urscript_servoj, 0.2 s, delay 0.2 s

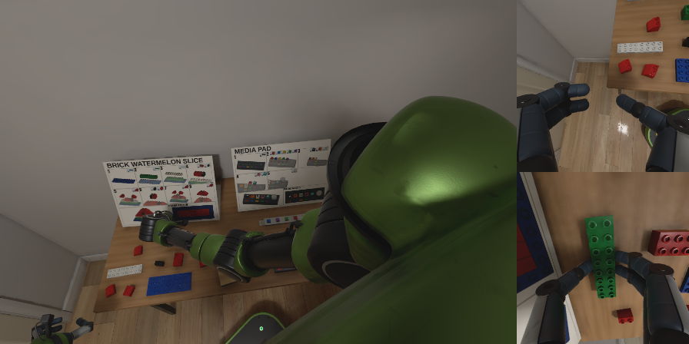R joints -24 25 50 -38 -59 -106, 606 -52 883, -2 2 -100, -82 57 3, 29, tips 0 -22 146, 12 24 146, -12 24 146. L joints 29 0 97 42 -105 19, 520 310 994, 62 -16 -77, -51 -82 -25, 34, tips 0 26 130, 12 -25 130, -12 -25 130. Torso joints 816. Base. Camera 89 -49 1814, 45 -42 -79, -68 -74 0
servoj([-0.4112, 0.4364, 0.8733, -0.6675, -1.0266, -1.8467]) # right
rq_move(197) # right
set_thumb([0.000, -0.022, 0.146]) # right
set_index([0.012, 0.024, 0.146]) # right
set_middle([-0.012, 0.024, 0.146]) # right
servoj([0.4978, -0.0020, 1.6845, 0.7272, -1.8368, 0.3376]) # left
rq_move(187) # left
set_thumb([0.000, 0.026, 0.130]) # left
set_index([0.012, -0.025, 0.130]) # left
set_middle([-0.012, -0.025, 0.130]) # left
set_torso([0.816])
set_base([0.000, 0.000, 0.0000])

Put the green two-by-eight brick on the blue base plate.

rq_move(233) # right
set_thumb([0.000, 0.000, 0.136]) # right
set_index([0.012, 0.005, 0.140]) # right
set_middle([-0.012, 0.005, 0.140]) # right
rq_move(186) # left
set_index([0.012, -0.026, 0.130]) # left
set_middle([-0.012, -0.026, 0.130]) # left
